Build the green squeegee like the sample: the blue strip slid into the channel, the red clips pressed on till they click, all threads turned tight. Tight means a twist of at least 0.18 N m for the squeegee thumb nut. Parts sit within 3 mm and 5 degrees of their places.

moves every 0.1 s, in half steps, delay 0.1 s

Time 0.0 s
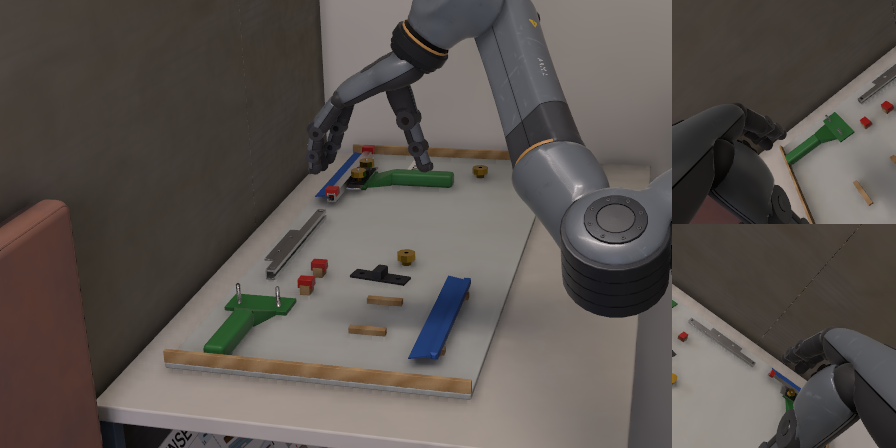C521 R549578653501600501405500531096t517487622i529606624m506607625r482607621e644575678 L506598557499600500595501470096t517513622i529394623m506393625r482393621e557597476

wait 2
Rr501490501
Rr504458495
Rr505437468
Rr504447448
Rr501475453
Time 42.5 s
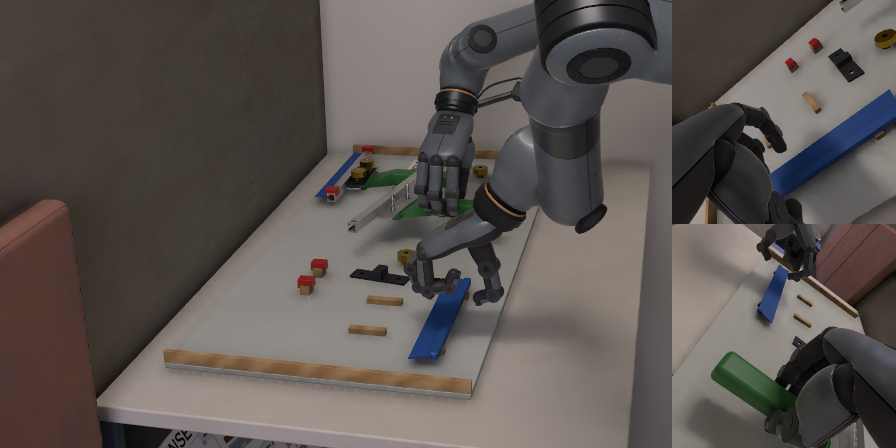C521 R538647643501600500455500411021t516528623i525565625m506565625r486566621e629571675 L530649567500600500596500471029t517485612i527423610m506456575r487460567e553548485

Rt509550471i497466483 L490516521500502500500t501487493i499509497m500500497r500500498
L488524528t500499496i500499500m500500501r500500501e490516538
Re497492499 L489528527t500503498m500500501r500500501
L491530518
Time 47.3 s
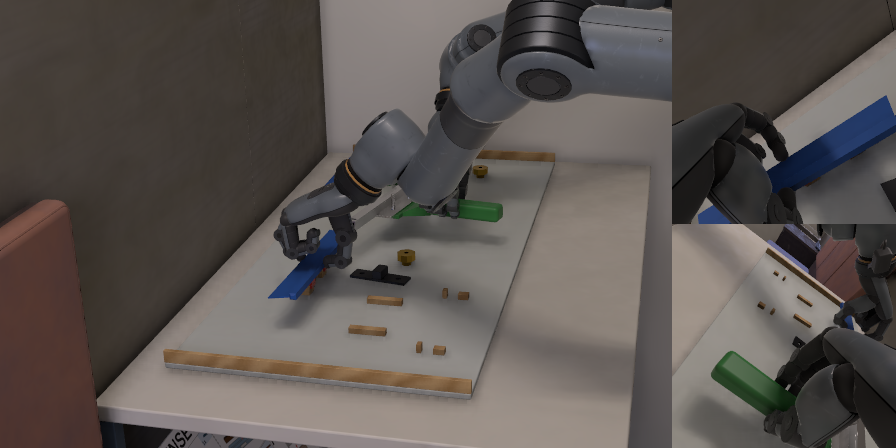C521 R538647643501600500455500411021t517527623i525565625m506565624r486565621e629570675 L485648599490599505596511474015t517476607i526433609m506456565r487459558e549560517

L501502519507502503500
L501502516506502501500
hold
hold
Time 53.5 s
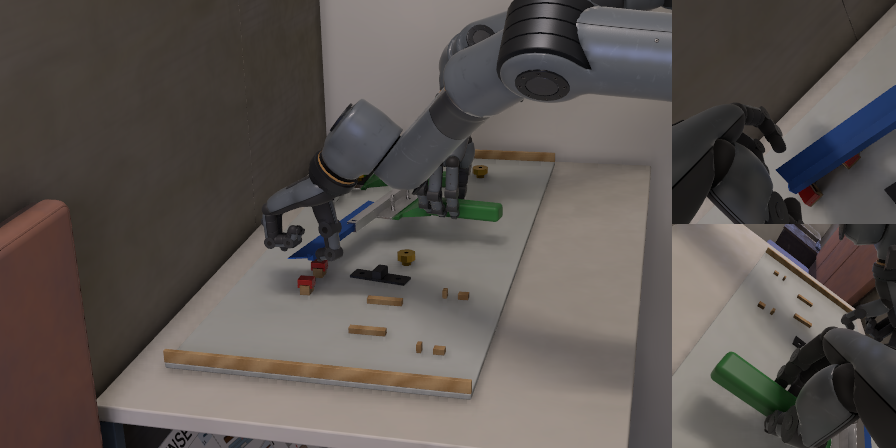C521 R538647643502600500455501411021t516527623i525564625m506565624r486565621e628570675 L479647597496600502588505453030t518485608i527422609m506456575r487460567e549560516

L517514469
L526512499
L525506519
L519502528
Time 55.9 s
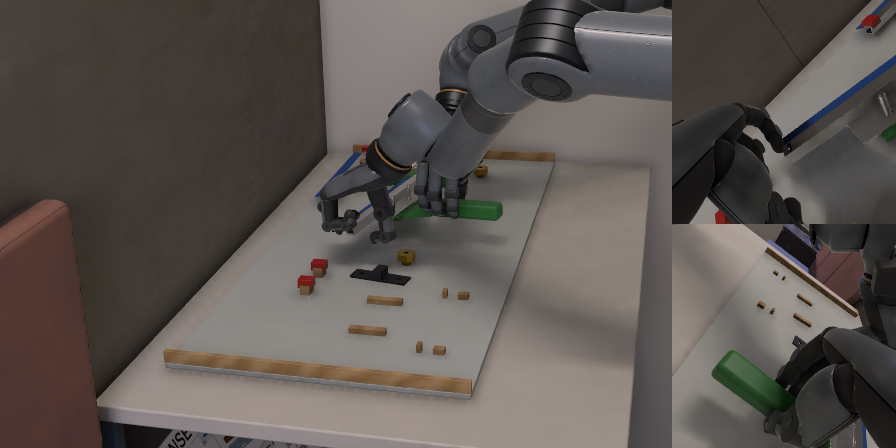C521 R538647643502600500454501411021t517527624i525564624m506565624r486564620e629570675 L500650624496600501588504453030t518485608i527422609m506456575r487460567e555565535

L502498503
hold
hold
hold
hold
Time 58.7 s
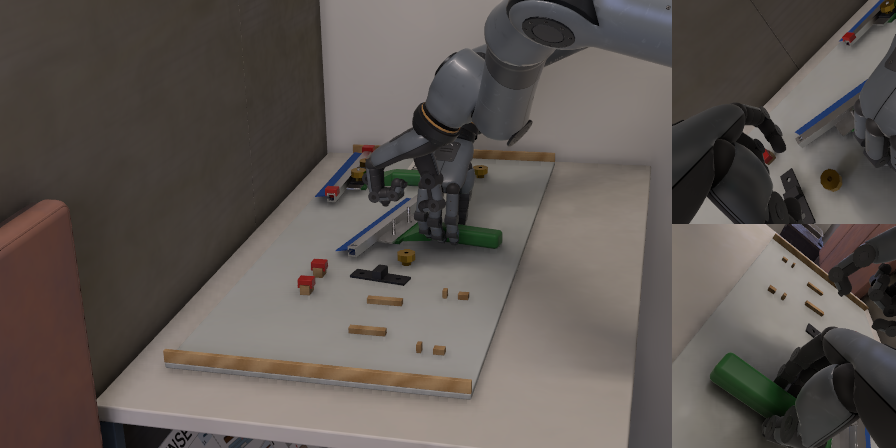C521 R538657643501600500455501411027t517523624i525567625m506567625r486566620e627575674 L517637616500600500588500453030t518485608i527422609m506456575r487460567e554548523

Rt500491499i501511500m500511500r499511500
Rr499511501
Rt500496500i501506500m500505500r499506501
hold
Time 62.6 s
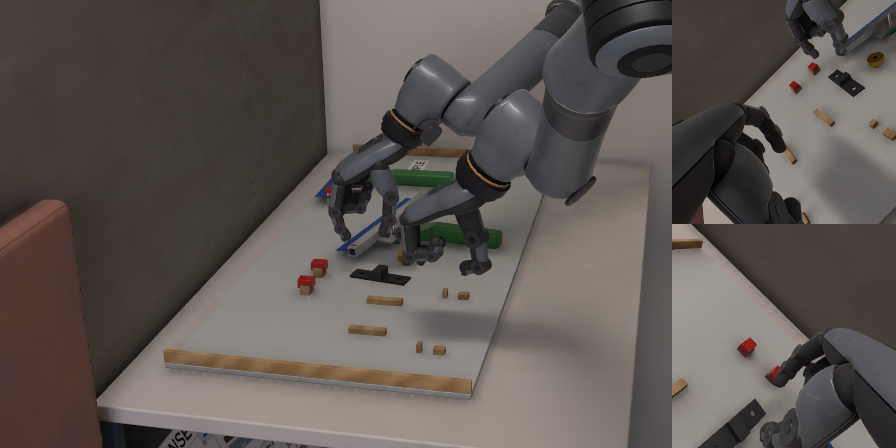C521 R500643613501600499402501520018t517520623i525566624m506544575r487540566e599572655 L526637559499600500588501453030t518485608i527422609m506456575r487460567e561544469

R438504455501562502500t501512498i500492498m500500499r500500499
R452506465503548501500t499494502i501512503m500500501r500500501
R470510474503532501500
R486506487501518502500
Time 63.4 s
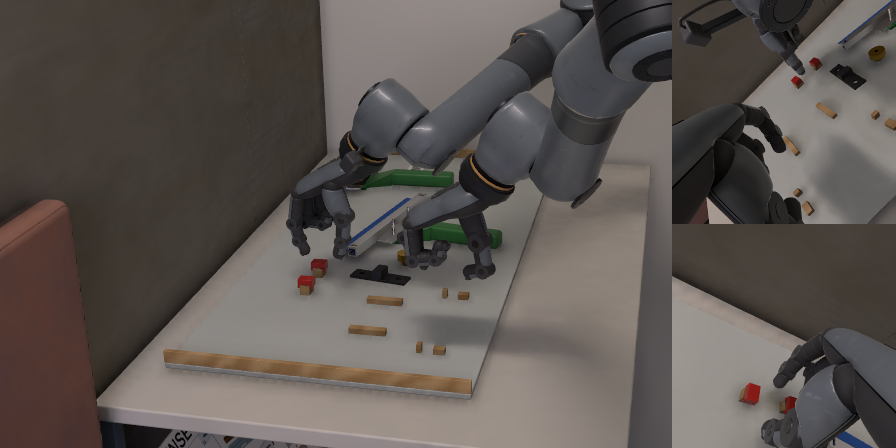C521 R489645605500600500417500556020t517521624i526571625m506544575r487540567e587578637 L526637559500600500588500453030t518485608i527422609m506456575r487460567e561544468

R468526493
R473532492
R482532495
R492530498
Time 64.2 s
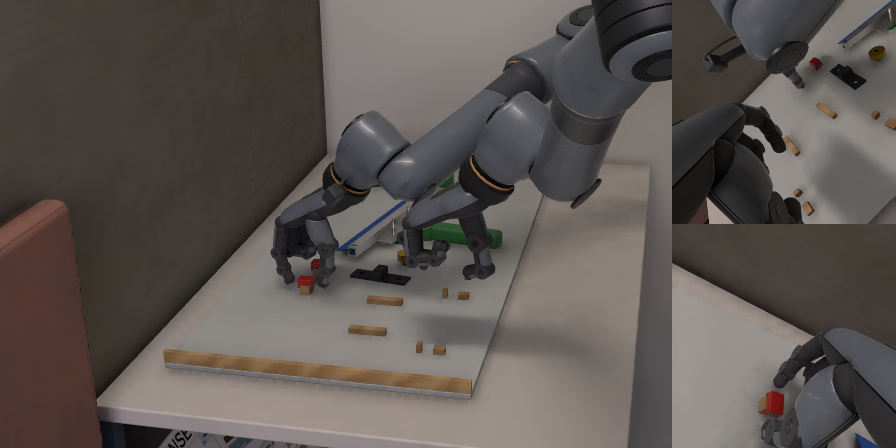C521 R483655604500600500417500556020t517521624i526571625m506544575r487540567e585585628 L526637558500600500588500453030t518485608i527422609m506456575r487460567e561544468

Rt500504500i500496500
Rt500506500i499494500
Rt500506500i499493500
Rt500505500i499493500
Rt500504500i499493500
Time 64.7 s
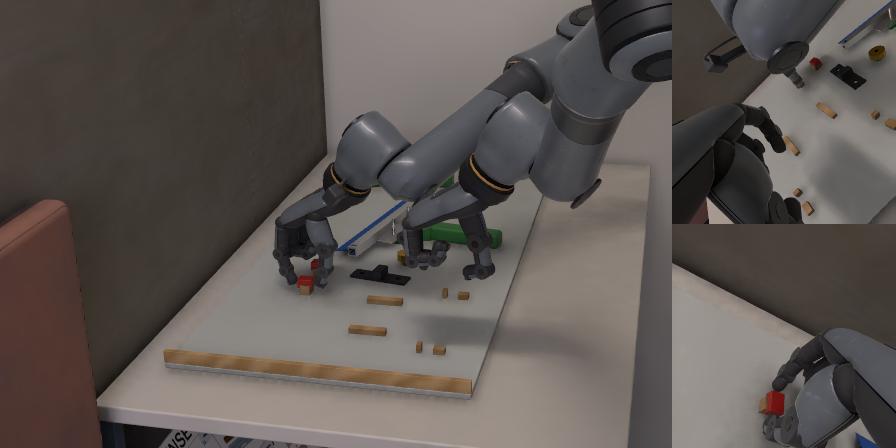C521 R483655604500600500417500556012t517526624i525565625m506544575r487540567e585585628 L526637559500600500588500453030t518485608i527422609m506456575r487460567e561544468

Rt500504500i499493500
Rt500501500i500497499
Rt501506498i500492497m500500499r500500499
Rt501512496i499487494m500500497r500500497
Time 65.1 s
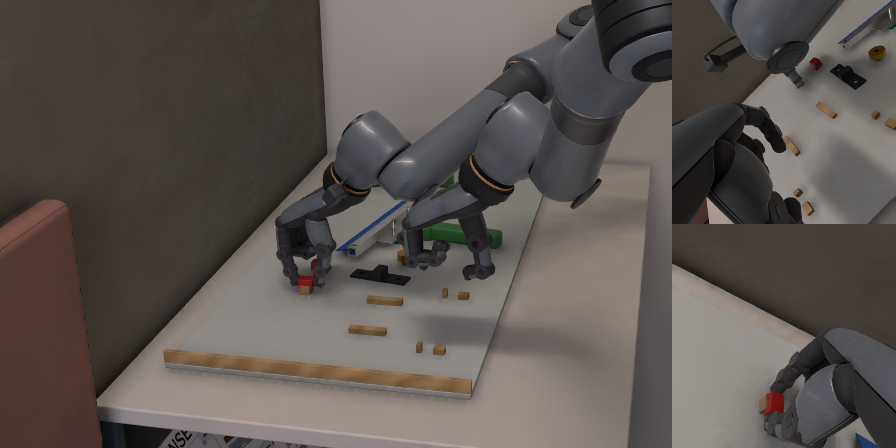C521 R483655604500600500417500556008t517528624i525561626m506544575r487540567e585584628 L526637558500600500588500453030t518485608i527422609m506456575r487460567e561544468

Rt502516495i499484493
Rm500500497r500500497
Ri499484494m500500497r500500497
Rm500500497r500500497
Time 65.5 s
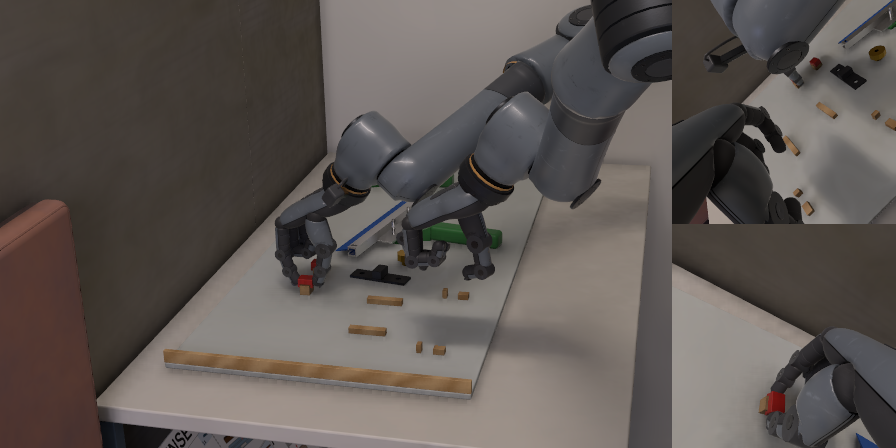C521 R483655604500600500417500556006t516529623i525560625m506544572r487540564e585585628 L526637558500600500588500453030t518485608i527422609m506456575r487460567e561544468

Rm500500497r500500497
hold
Rm500500497r500501497
hold
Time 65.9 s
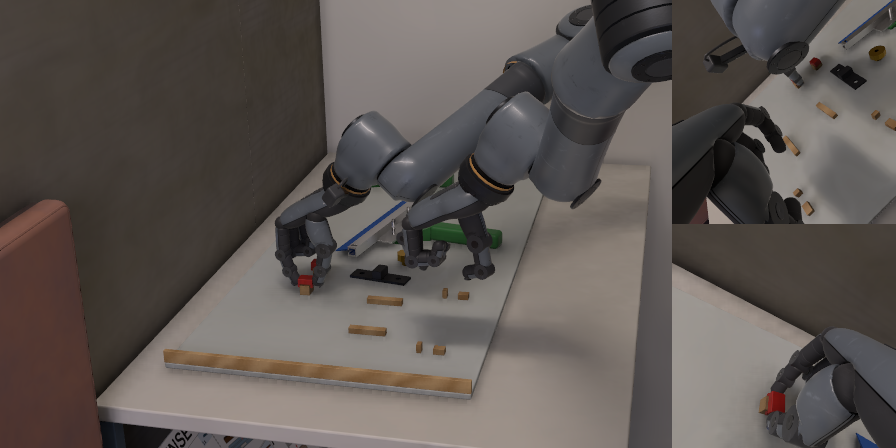C521 R483655604500600500417500556006t516530623i525560625m506544568r487540559e585585628 L526637558500600500588500453030t518485608i527422609m506456575r487460567e561544468

R500490500
R502474499m500500497r500501498
R504458502
R506446508502502499500e500466517
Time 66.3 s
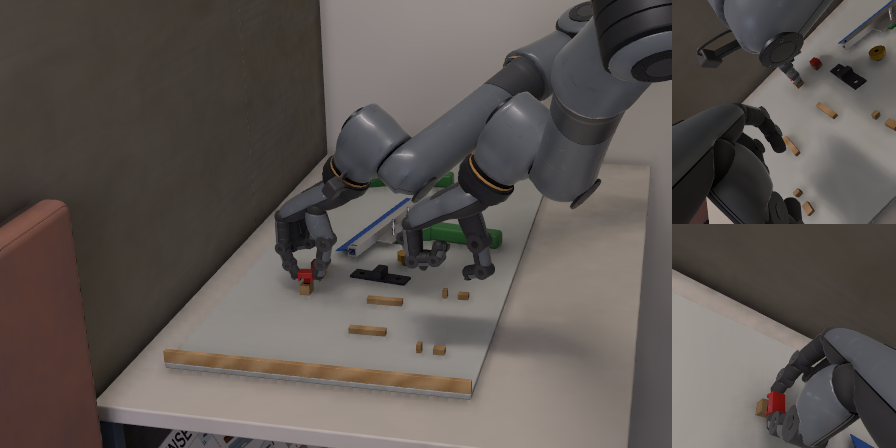C521 R483650604500600500417500556006t515530623i525560625m506544564r487542557e585582629 L526637558500600500588500453030t518485608i527422609m506456575r487460567e561544468

R515452529502504499500e511464536
R534474559500510500500e523476562
R548492584500514500500e535484575
R552500593499514498500 L501500502
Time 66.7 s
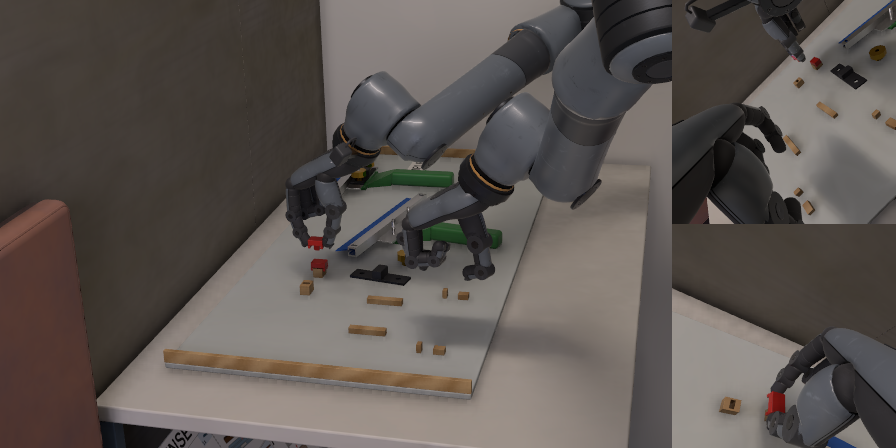C521 R490643615500600500421499561006t515530623i525560625m506544564r487542556e590576642 L526637558500600500588500453030t518485608i527422609m506456575r487460567e561544468

R551502591499512498500
R548502584500512500500
R537508564500510500500t505515496m500501500r500501500
R522522536499506498500
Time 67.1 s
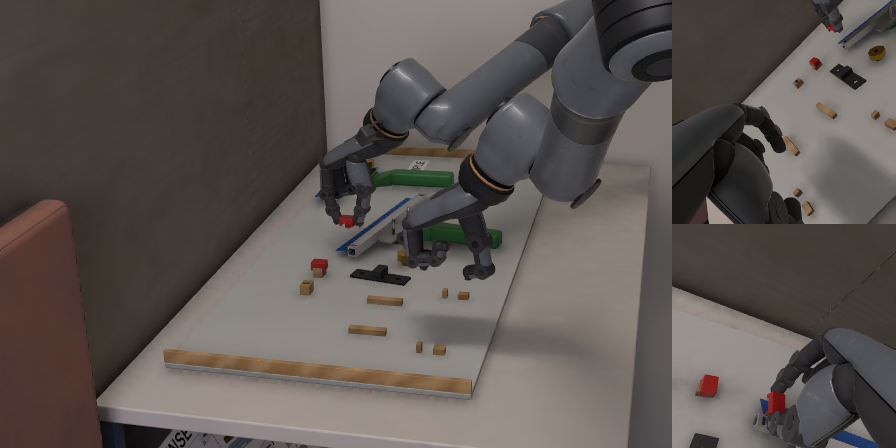C521 R500644633500600500427500568006t515530623i525560625m506544564r487542556e600576655 L526637559500600500588500453030t518485608i527422609m506456575r487460567e561544468

R506522513e505502504
R501512504502502499500
hold
hold
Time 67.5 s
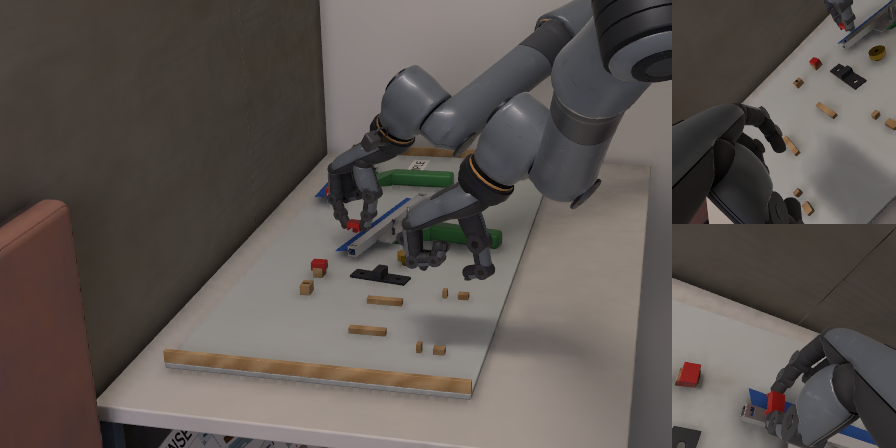C521 R501647635500600500428500569007t517529623i525560625m506545564r486543556e600576656 L526637558500600500588500453030t518485608i527422609m506456575r487460567e561544468

hold
R501502497
R499504496500502500500
R498504494
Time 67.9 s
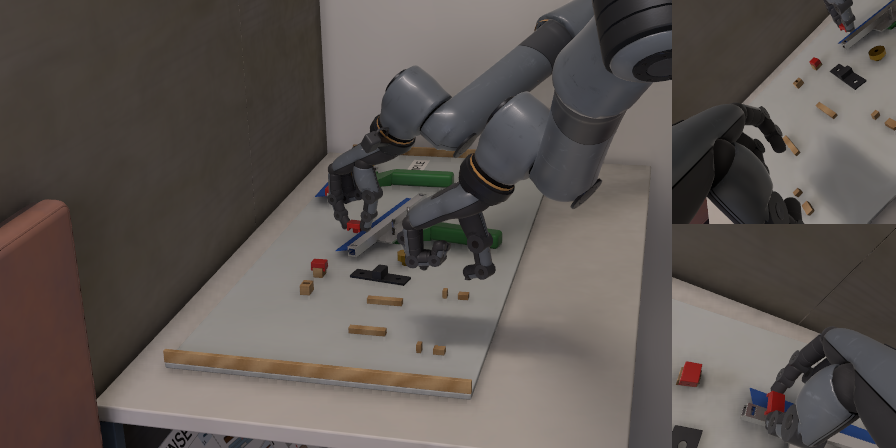C521 R501648635500600500428500570007t517529623i525560625m506545564r486543556e599576655 L526637558500600500588500453030t518485608i527422609m506456575r487460567e561544468

R499504491503502501500
R499506491503504501500
R500506493
R500506493502502499500
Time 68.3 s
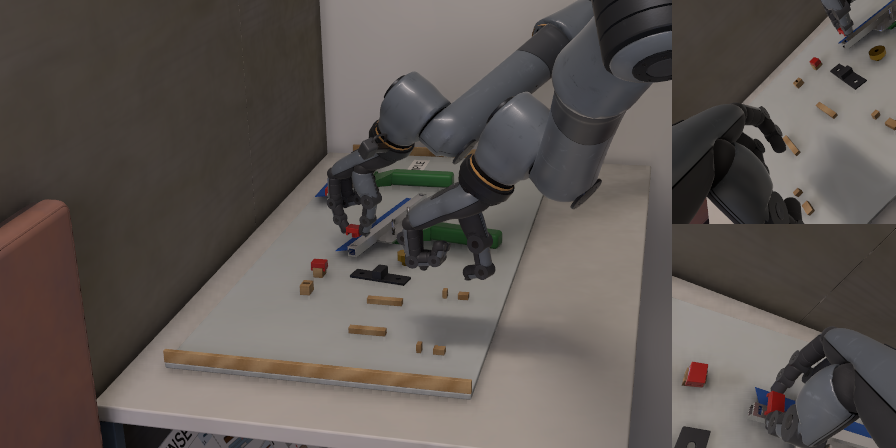C521 R501649633500600501430499571007t517529623i525560625m506545564r486543556e598577654 L526637558500600500588500453030t518485608i527422609m506456575r487460567e561544468

R500506493502502499500
R498506494
R499508498500502500500
R500510500
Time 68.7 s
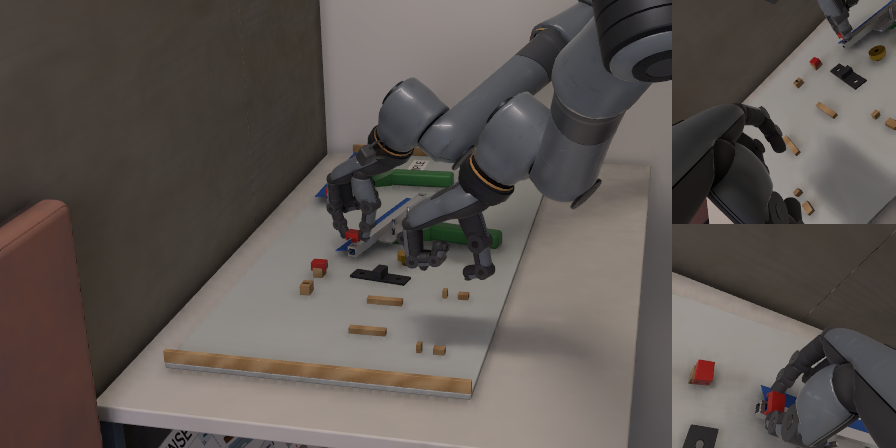C521 R500650632501600502431499572007t517529623i525560625m506545564r486543556e597578652 L526637558500600500588500453030t518485608i527422609m506456575r487460567e561544468

R500510500
R502510499
R502512499
R500510500
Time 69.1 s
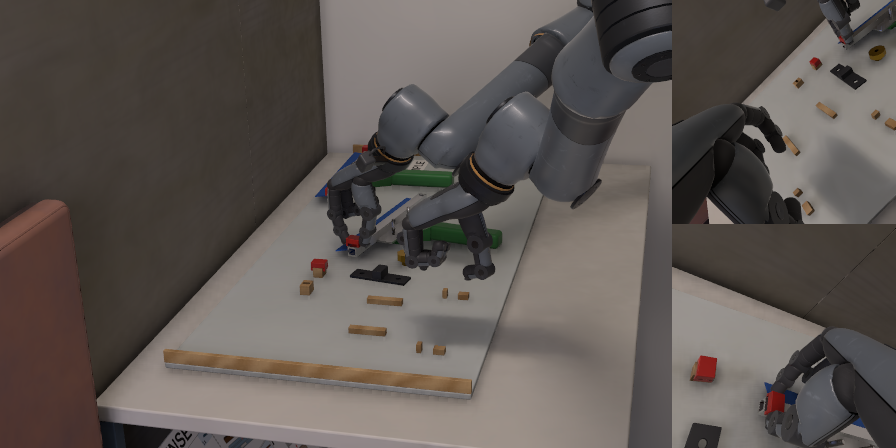C521 R501653632501600502431499572007t517529623i525560625m506545564r486543556e597579652 L526637558500600500588500453030t518485608i527422609m506456575r487460567e561544468

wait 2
Rt503513496i499486495
Rt501505499i500494498
Rt500499500i500501500
Rt500499500
Rt500499500i500502500
Rt500498500i500502500
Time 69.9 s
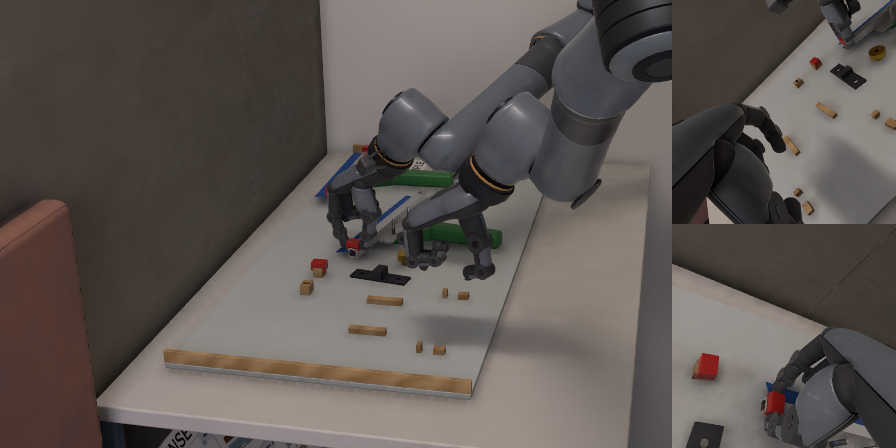C521 R501654632501600502431499572010t516527623i525562625m506545564r486543556e597580652 L526637558500600500588500453030t518485608i527422609m506456575r487460567e561544468

Rt500496500i500505500m500500501
Rt501494500i501507500m500499505r500499505
Rt501496500m500498507r500497506
Rt500499500m500499507r500497507
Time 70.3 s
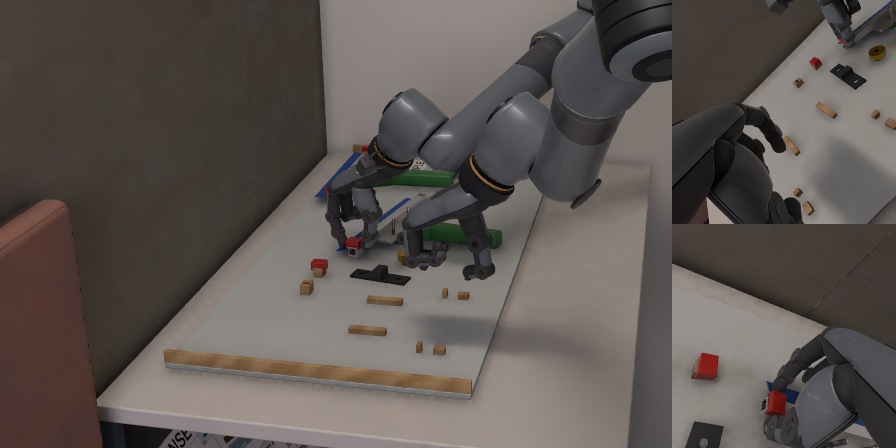C521 R501654632501600502431499572017t517523623i525568625m506544566r487542559e597580652 L526637558500600500588500453030t518485608i527422609m506456575r487460567e561544468

Rm500500506r500499505
R500488500m500501504r500500504
R502474499
R507472495r500500502
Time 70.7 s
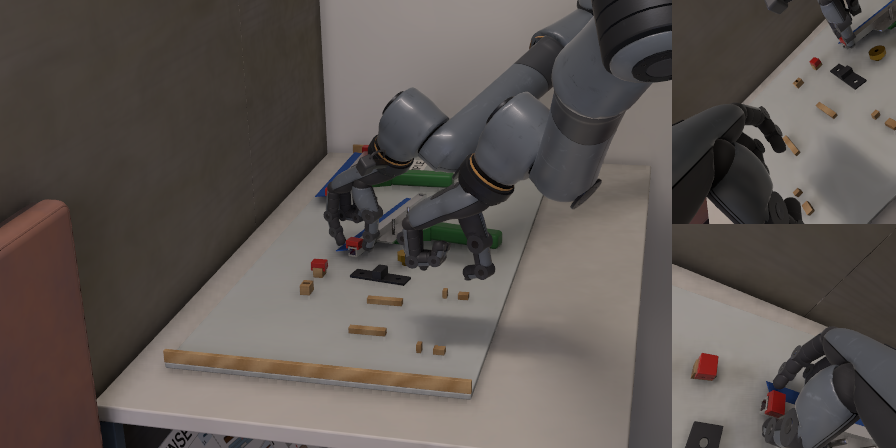C521 R501652632501600502431499572018t517523623i526570625m506544574r487540565e597579652 L526637558500600500588500453030t518485608i527422609m506456575r487460567e561544468

R515480490m500500501
R523490487
R526498482e507488510
R520508486e503494505
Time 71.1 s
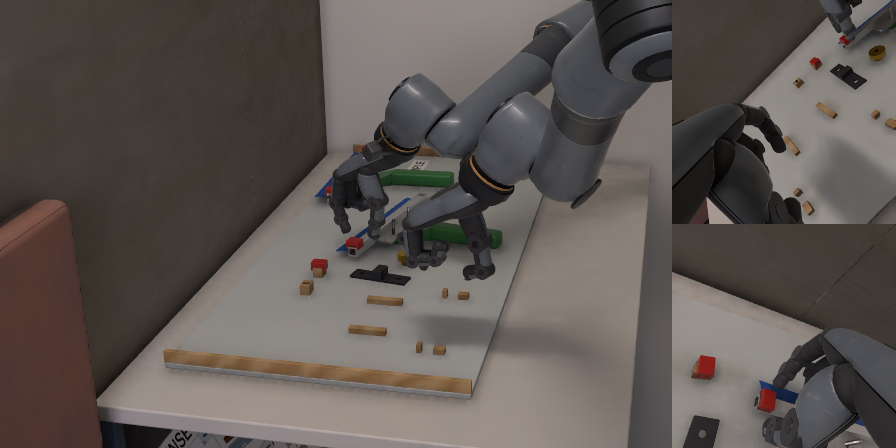C521 R504648630500600502431499572018t517523623i526570625m506544575r487540567e599577655 L526637558500600500588500453030t518485608i527422609m506456575r487460567e561544468

R508516494
R502520499
R503522501
R503522501
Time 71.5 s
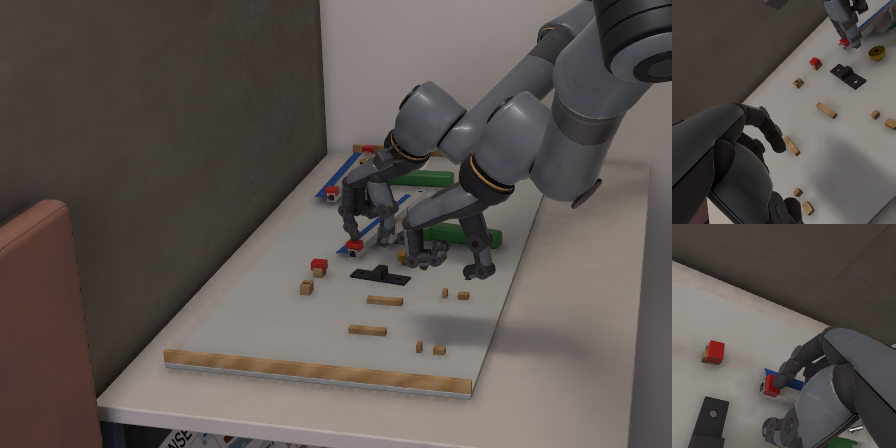C521 R506651628500600502431498572017t517523623i526569625m506544575r487540567e599578654 L526637558500600500588500453030t518485608i527422609m506456575r487460567e561544468

R507528500
R507534500i500502500
R507542500i500501501
R507542500
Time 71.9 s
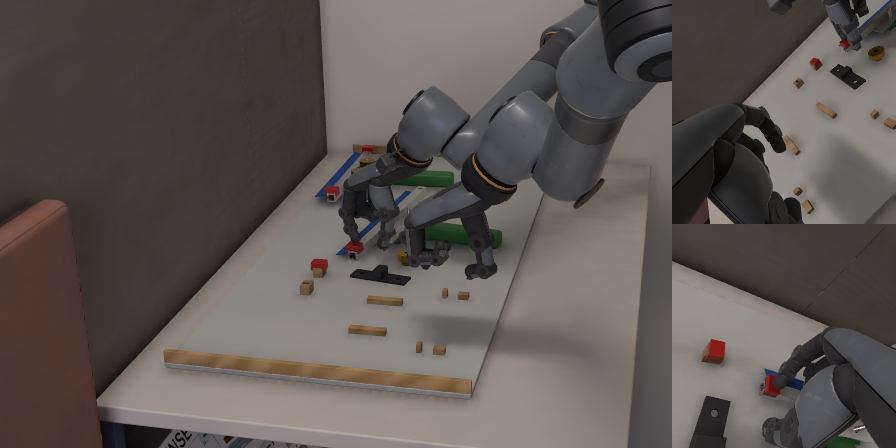C521 R506652628498600503431496572017t517523623i526570624m506544575r487540567e599579655 L527636558499600500588501453030t518485608i527422609m506456575r487460567e561544468

Ri500502502
hold
hold
R506520501
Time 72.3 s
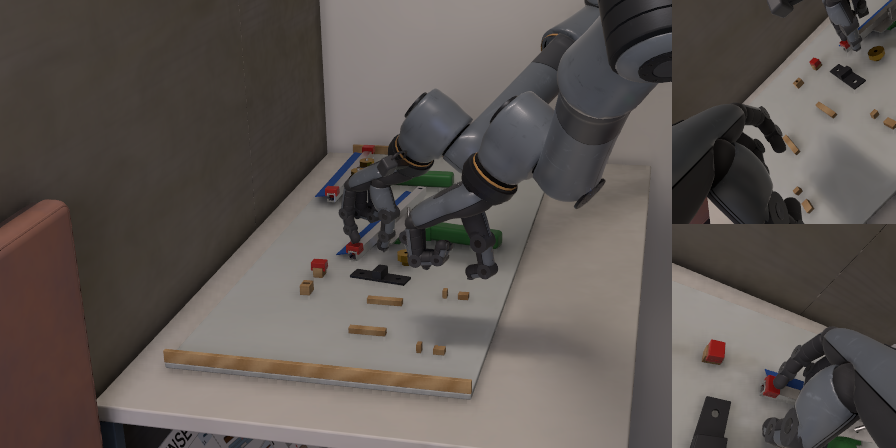C521 R506652628497600504431495572017t517523623i526570624m506544575r487540567e599579655 L527636558499600500588501453030t518485608i527422609m506456575r487460567e561544468

R503500501t500498500i500504501
R494480502497498492500
R485462496498494497500e492476496
R464462476497482499500e480480482
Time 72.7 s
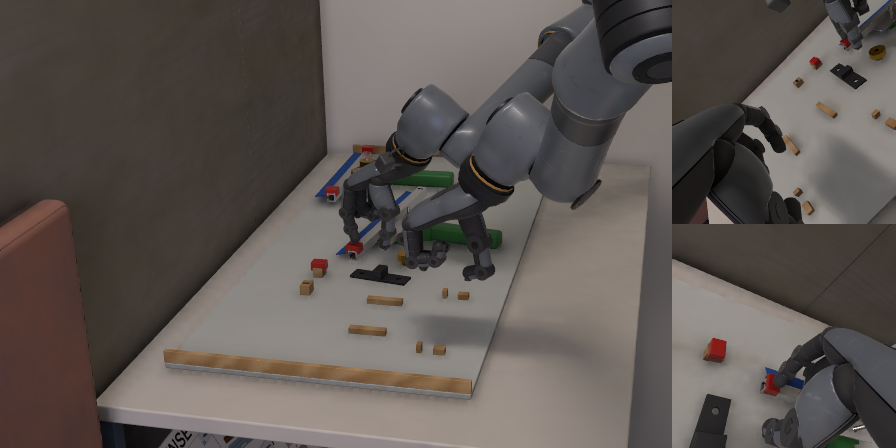C521 R505649628500600503430498571021t516521623i526573625m506544575r487540567e599576655 L526637559500600500588500453030t518485608i527422609m506456575r487460567e562544468

R446482460497472499500i500499500e473496468
R447494461496474501500e473506468
R460498474497482502500e485500479
R479498488e491500487
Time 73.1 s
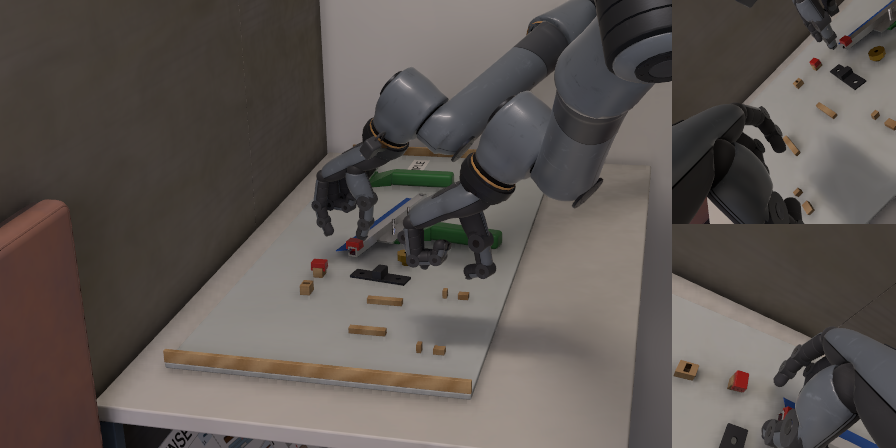C521 R495645621500600500419500558021t516521623i526572625m506544575r487540567e594576648 L526637558500600500588500453030t518485608i527422609m506456575r487460567e561544468

hold
hold
hold
R484514494500498500500
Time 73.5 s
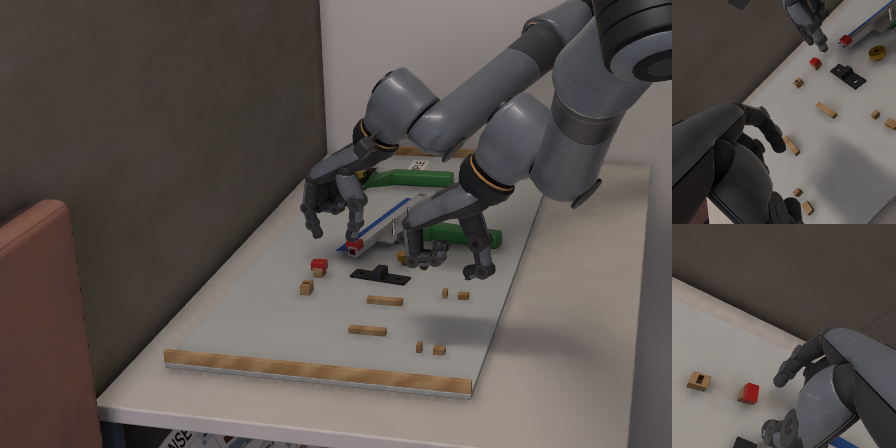C521 R494645620500600500418500557021t516521623i526572625m506544575r487540567e594576648 L526637558500600500588500453030t518485608i527422609m506456575r487460567e561544468

R470524492
R472530490
R481530494
R493530497
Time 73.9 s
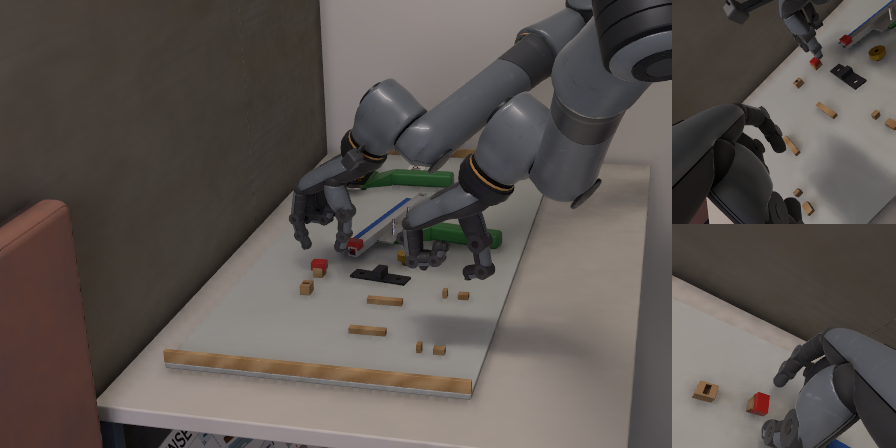C521 R488650618500600500417500556021t516521623i526572625m506544575r487540567e590580641 L526637558500600500588500453030t518485608i527422609m506456575r487460567e561544468

R500526500
R501516502500500500500
hold
hold
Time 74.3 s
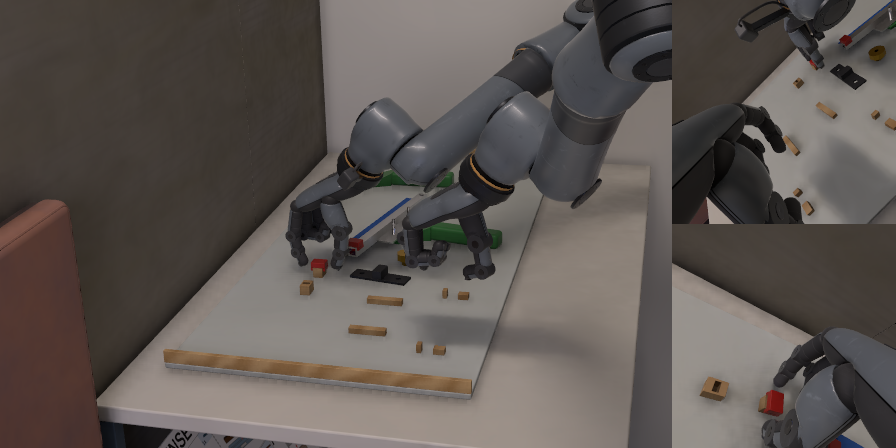C521 R488655618500600500417500556021t516521623i526572625m506544575r487540567e590583640 L526637558500600500588500453030t518485608i527422609m506456575r487460567e561544468

Rt500502500i499495499
Rt500504500i499493499
hold
Rt500504500i499496500
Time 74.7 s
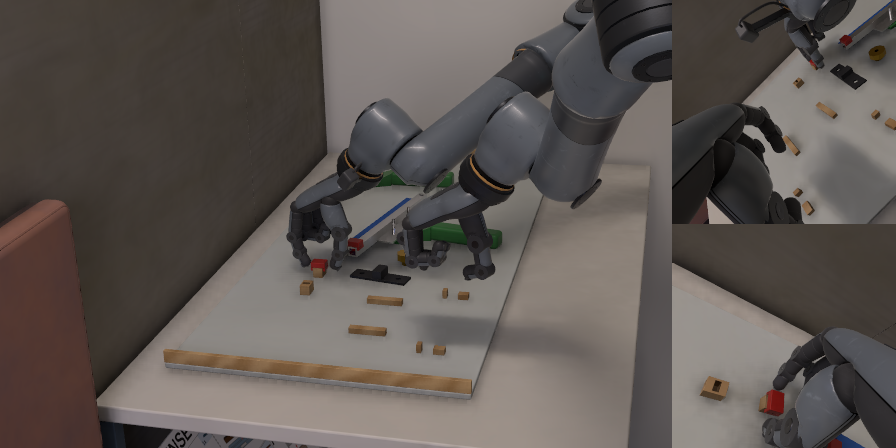C521 R488655618500600500417500556015t517524623i525566625m506544575r487540567e590583640 L526637558500600500588500453030t518485608i527422609m506456575r487460567e561544468

Rt500503500i499497500
Rt500503500i499496500
Rt500503500i499496500
Rt500504500i500501500
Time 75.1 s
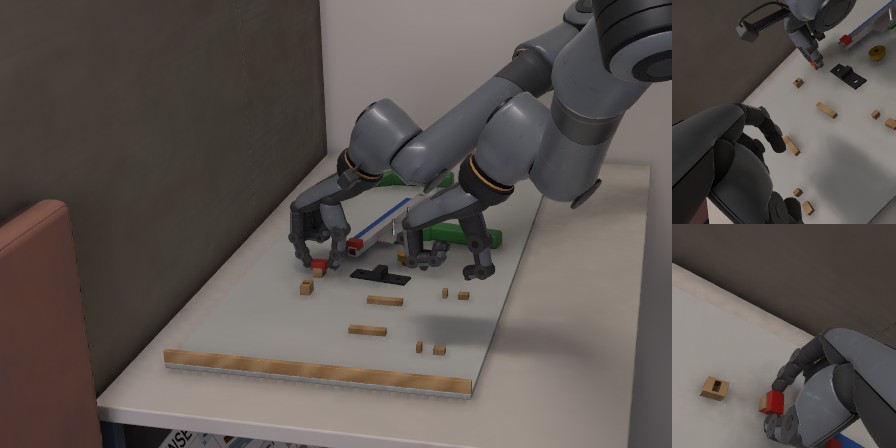C521 R488655618500600500417500556010t517527623i525563625m506544575r487540567e590583640 L526637558500600500588500453030t518485608i527422609m506456575r487460567e561544468

Rt500504500
Rt500504500
Rt501502499i500495499
Rt501507498i499488497m500500497r500500497
Rt502512496i499483494
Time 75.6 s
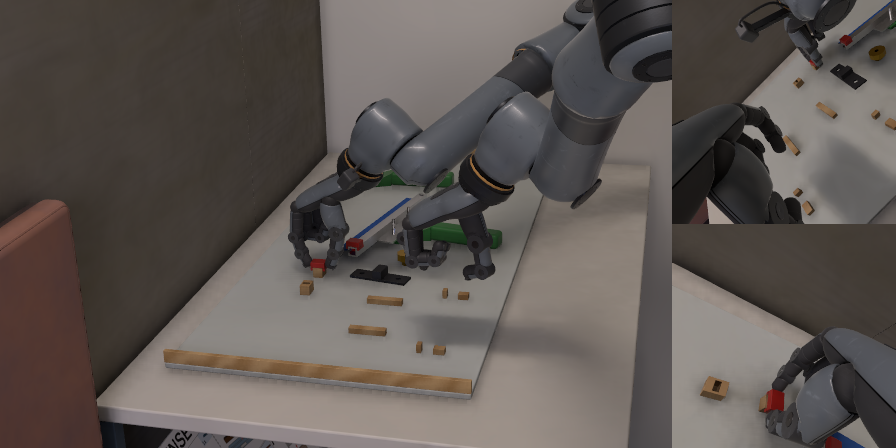C521 R488655618500600500417500556007t517530623i525564625m506544575r487540567e590583640 L526637558500600500588500453030t518485608i527422609m506456575r487460567e561544468

Rt502514496i499485495m500500497r500500497
Rt502514496m500500497r500500497
Rm500500497r500500497
Rm500500497r500500497
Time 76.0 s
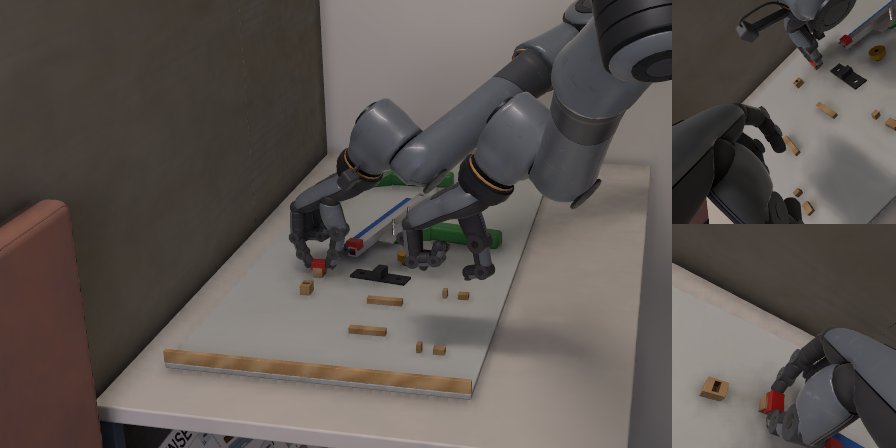C521 R488655618500600500417500556006t516531623i525562624m506544571r487540563e590583640 L526637558500600500588500453030t518485608i527422609m506456575r487460567e561544468

Rm500500497r500500497
hold
R502496499i499485495m500500497r500501497
R502480499
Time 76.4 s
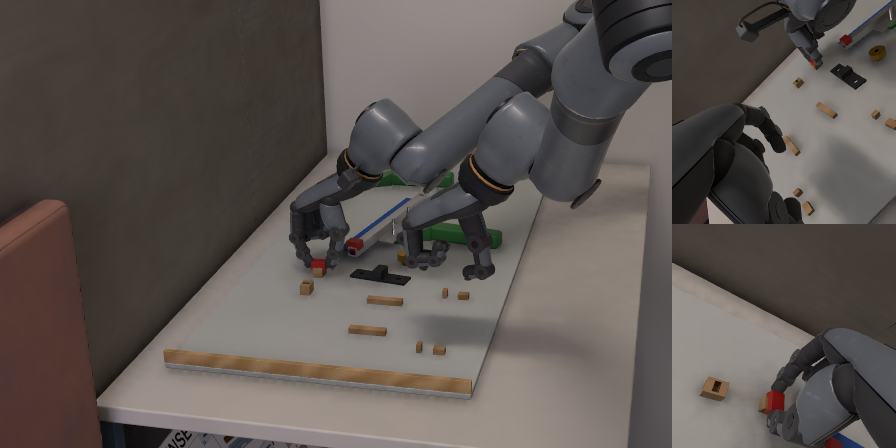C521 R488655618500600500417500556005t516531623i525562625m506544567r487540559e590583640 L526637558500600500588500453030t518485608i527422609m506456575r487460567e561544468

R501462502m500500497
R508448512m500501498r500501499
R518446529500502500500e514464534
R536466560500506500500e533468555
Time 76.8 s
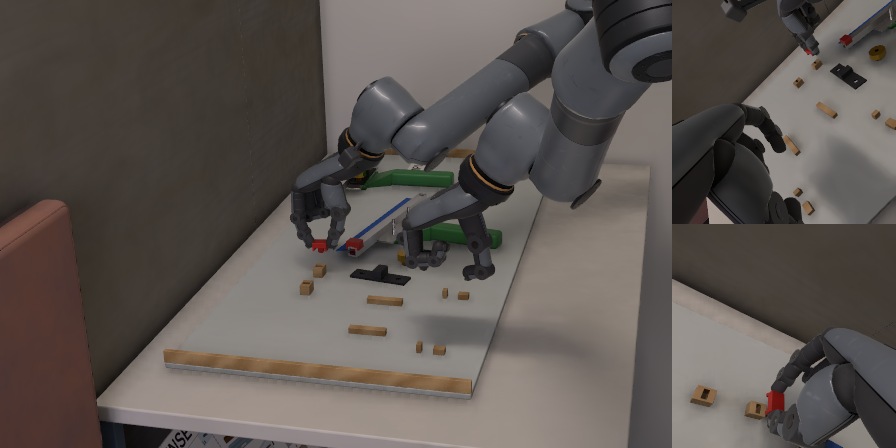C521 R490645621500600500417500556006t515531623i525562625m506545564r487542557e592577645 L526637558500600500588500453030t518485608i527422609m506456575r487460567e561544468

R553488587500508500500e548480569
R560500602500508500500e563488573
R559500600500508500500e561490565
R559500600500508500500e564488558
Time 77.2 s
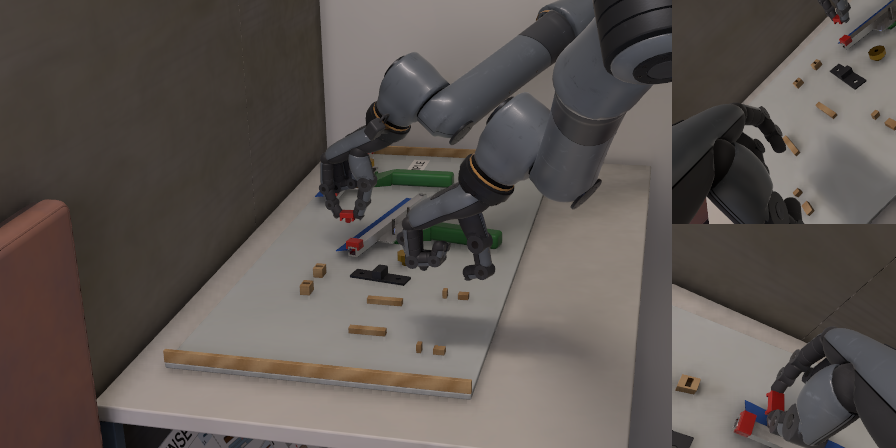C521 R502643642499600500421499561006t515531623i525562625m506545564r487542557e604573660 L526637559500600500588500453030t518485608i527422609m506456575r487460567e562544468

R561500599501508497500e564486551
R560500597501508497500e563484546
R559500600500508500500e565482538
R559500600500510500500
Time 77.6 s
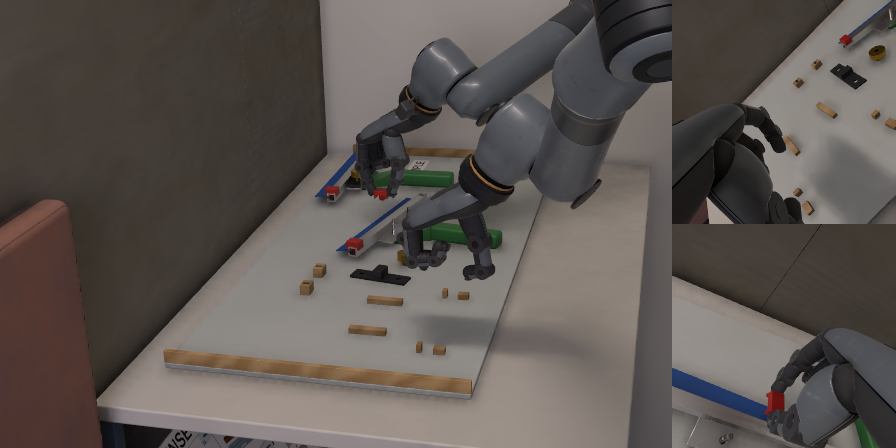C521 R515643664500600500425499566006t515531623i525562625m506545564r487542557e619570671 L526637558500600500588500453030t518485608i527422609m506456575r487460567e561544468

R558500598500510500500
R556504592500508500500
R552508586502506499500
R535520558502504499500
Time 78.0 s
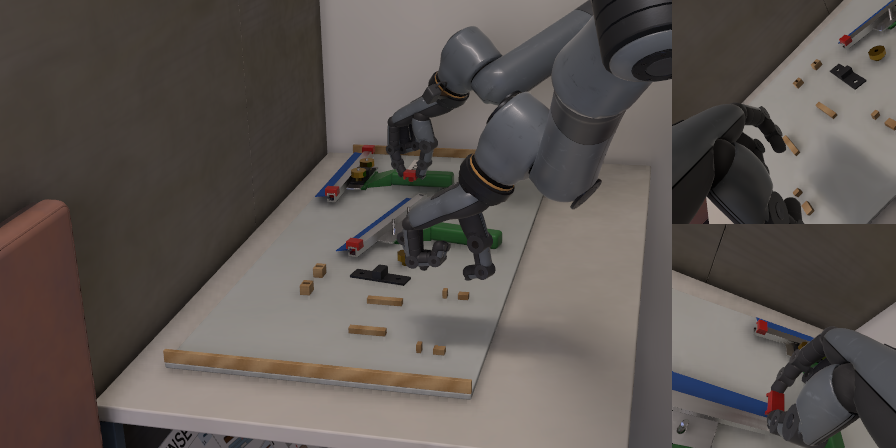C521 R528644685500600501429499571006t515531623i525562625m506545564r487542557e632568676 L526637558500600500588500453030t518485608i527422609m506456575r487460567e561544468

R515530526500504500500
R503522508500502500500t505513496r500501499
hold
hold
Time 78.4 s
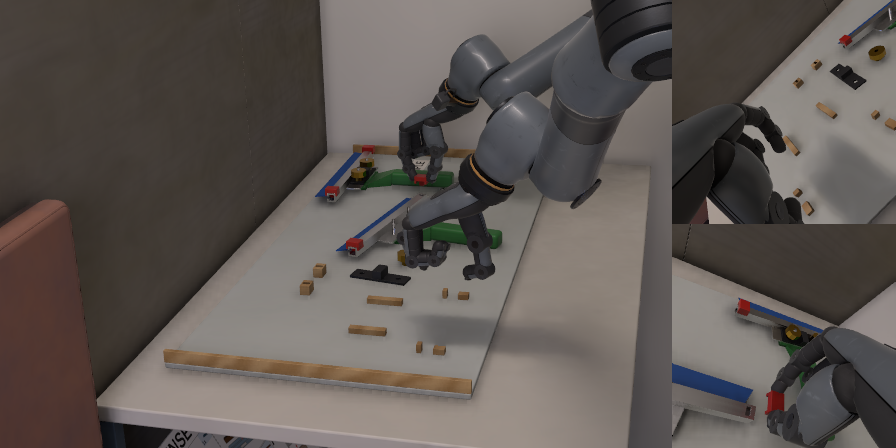C521 R530649688500600501430499572006t517531623i525562625m506545564r486543556e633570676 L526637558500600500588500453030t518485608i527422609m506456575r487460567e561544468

hold
hold
hold
R501500497
R500500493502500499500
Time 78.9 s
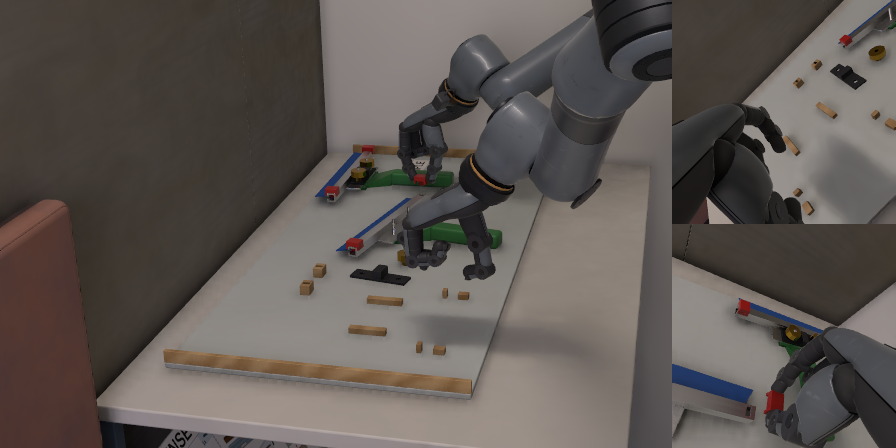C521 R530648688500600501430499572006t517531623i525562625m506545564r486543556e633570676 L526637558500600500588500453030t518485608i527422609m506456575r487460567e561544468

R499502491504500499500
R498502489
R498502489502500499500
R498502489503500498500t502514496e491494497
